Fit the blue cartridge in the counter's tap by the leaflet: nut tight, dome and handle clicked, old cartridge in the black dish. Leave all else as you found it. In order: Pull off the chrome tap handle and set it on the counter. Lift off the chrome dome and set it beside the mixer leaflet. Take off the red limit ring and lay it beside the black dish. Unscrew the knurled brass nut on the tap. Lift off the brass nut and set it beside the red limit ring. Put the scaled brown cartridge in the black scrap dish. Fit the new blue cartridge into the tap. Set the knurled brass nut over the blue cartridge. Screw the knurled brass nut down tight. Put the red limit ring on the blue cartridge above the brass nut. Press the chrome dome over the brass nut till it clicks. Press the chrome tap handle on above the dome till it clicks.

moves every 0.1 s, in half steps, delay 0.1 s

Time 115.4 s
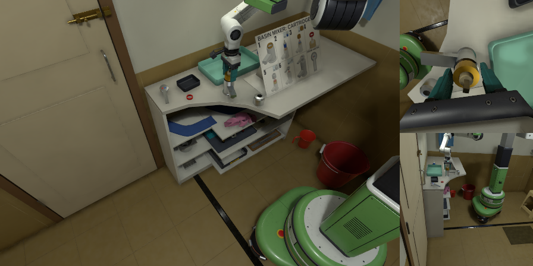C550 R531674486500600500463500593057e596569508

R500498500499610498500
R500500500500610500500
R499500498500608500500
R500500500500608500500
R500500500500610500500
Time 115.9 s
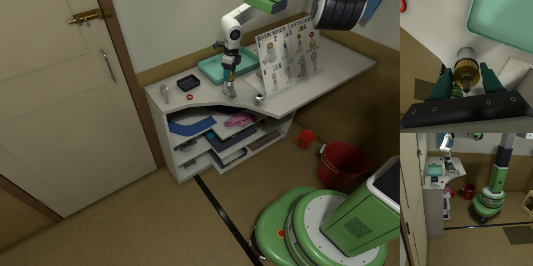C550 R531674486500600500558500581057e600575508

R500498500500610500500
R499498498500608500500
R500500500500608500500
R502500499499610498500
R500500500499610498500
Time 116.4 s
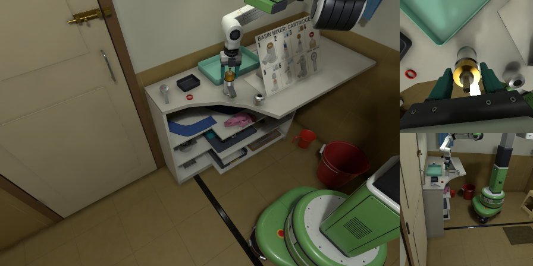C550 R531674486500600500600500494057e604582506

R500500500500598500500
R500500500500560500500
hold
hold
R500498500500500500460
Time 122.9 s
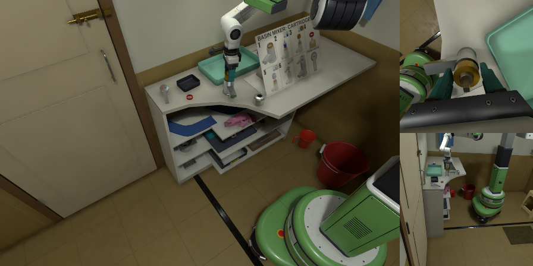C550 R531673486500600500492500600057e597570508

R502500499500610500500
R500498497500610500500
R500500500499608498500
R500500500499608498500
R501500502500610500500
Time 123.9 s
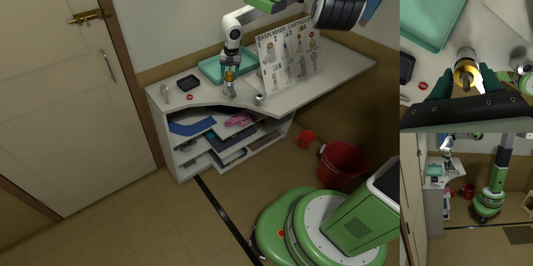C550 R531673486500600499594500465057e605584506

R502500499500538500500
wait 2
R500498500500500500460
R500498500500500500460
R500500500500500500460
hold
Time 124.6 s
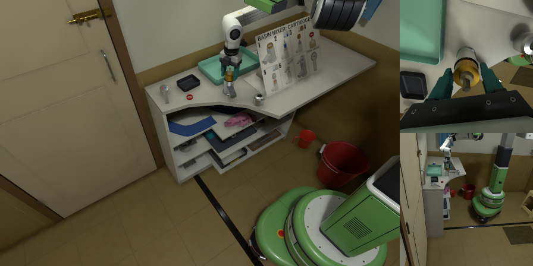C550 R531673486500600499581500441057e606587505

R499500498500500500460
R499500498500500500490
R499500498500490500490
R500500500500450500490
R500500500501412502500
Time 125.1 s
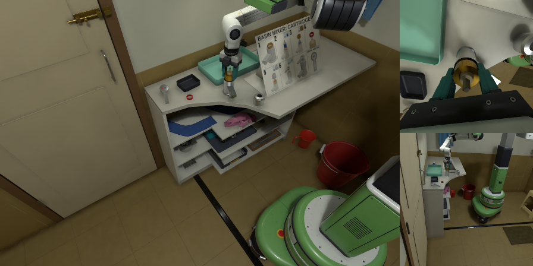C550 R531673486500600500582500443046e606586505

R500500500501394502500
R499500498501392502500
R499500498501390502500
R499500498501390502500
R499500498501390502500
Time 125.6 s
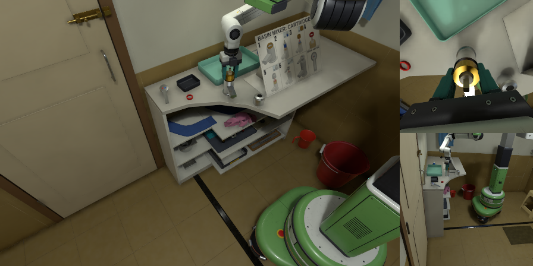C550 R531673486501600499595499530046e602579507

R499500498500390503500
R499500498500392503500
R499500498500392503500
R499500498500390503500
R499500498500390503500
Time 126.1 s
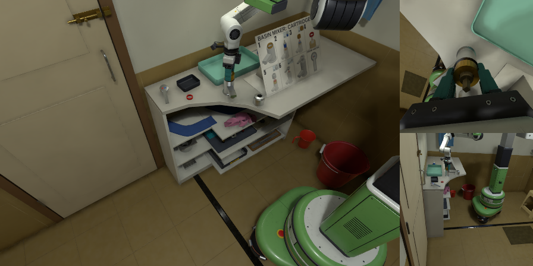C550 R531673486501600500525499597046e597572508

R499500498500390503500
R499500498498392504500
R499500498498392504500
R499500498498390501500
R499500498498390501500
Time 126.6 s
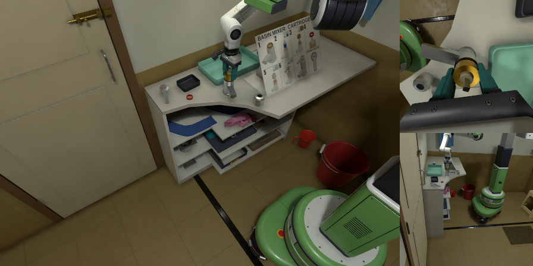C550 R531673486500600501432500573046e594566508

R499500498498392501500
R499500498500392500500
R499500498498390501500
R499500498498390501500
R499500498501390502500
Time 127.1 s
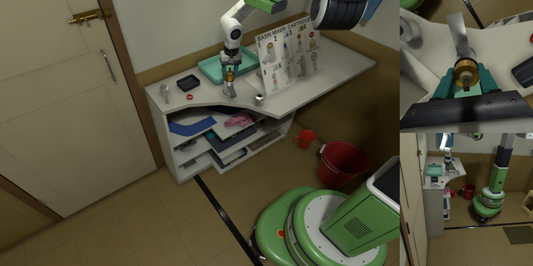C550 R531673486500600500402500481046e591562508

R499500498501390502500
R499500498498402501500
R499500498498440501500
hold
hold
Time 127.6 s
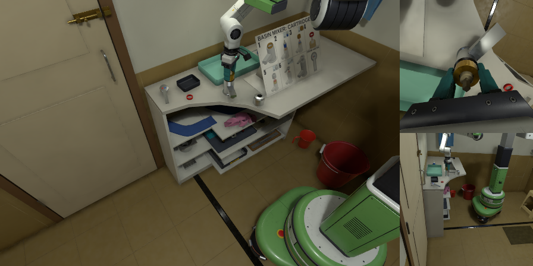C550 R531673486500600500451500413046e588560508

R499500498498500501510
hold
hold
hold
R500500500500502500500
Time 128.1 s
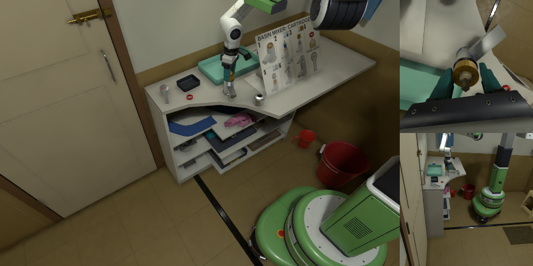C550 R531673486500600500453500412056e588560508

R500498500500530500500
R500498500500572500500
R501500502500600500500e514512501
R502500499500608500500
R502500499500610500500
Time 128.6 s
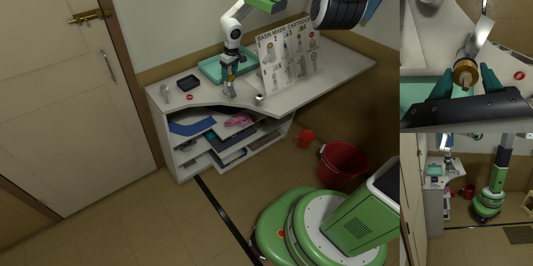C550 R531673486500600500419500441056e590561508

R500500500500610500500
R500500500499608498500
R500500500499608498500
R500498500500610500500
R500498500500610500500
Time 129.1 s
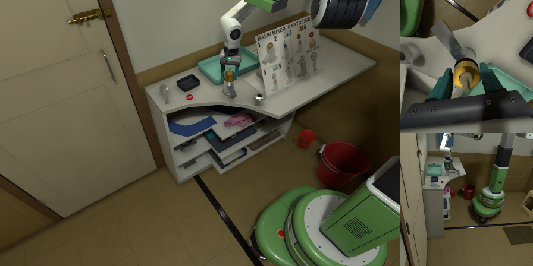C550 R531673486500600500407500537056e593565508

R500500500500608500500
R500500500500608500500
R500500500500610500500
R502500499500610500500
R500498500500608500500
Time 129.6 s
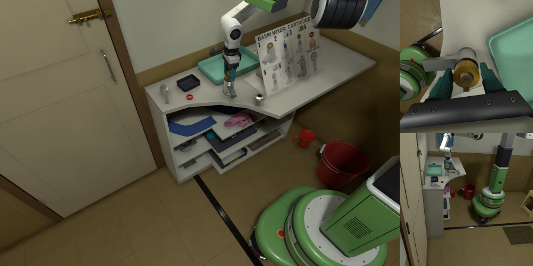C550 R531673486500600500482500598056e596569508

R500498500499608498500
R500500500499610498500
R500500500500610500500
R500500500500608500500
R500498500500608500500
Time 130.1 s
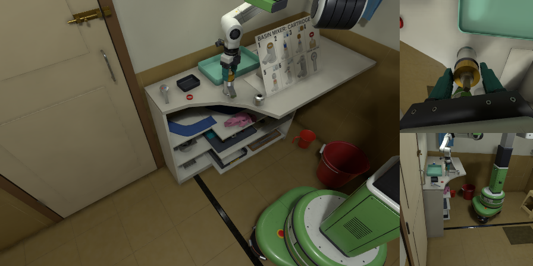C550 R531673486500600500574500568056e600575507

R502500499500610500500
R502500499500610500500
R500500500499608498500
R497498500499608498500
R500500500500582500500
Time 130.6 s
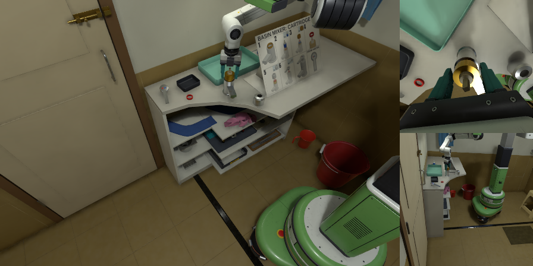C550 R531673486500600500597500474056e605583506

R502500499500538500500
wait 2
R500500500500500500460
R500500500500500500460
R500498500500500500460
R500498500
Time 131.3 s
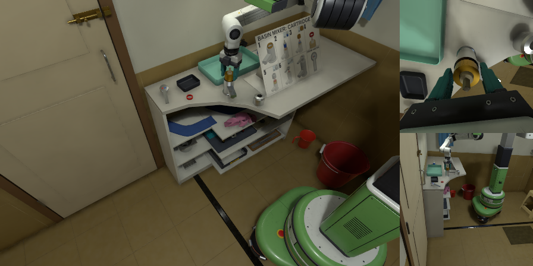C550 R531673486500600500581500441056e606586505

hold
R500500500500500500460
R500500500500498500490
R500500500500472500490
R500500500501432502490
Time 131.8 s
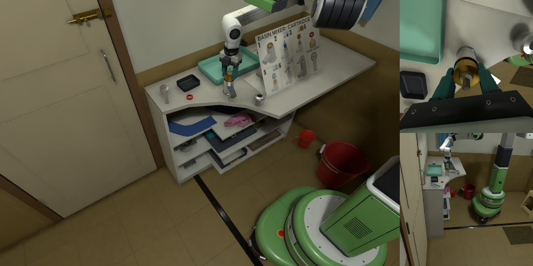C550 R531673486500600500581500441047e606586505

R500500500501406502500
R500500500501398502500
R500498500501396502500
R498498501501394502500
R498498501501394502500
